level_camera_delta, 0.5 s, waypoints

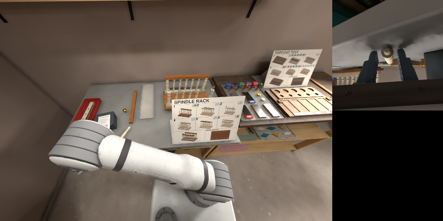R -316 688 283, 35 60 72, -90 0 43, 30. Base. Camera 706, 0 79 62, 100 0 0

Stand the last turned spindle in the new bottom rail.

R500502500500501500470 B500500500
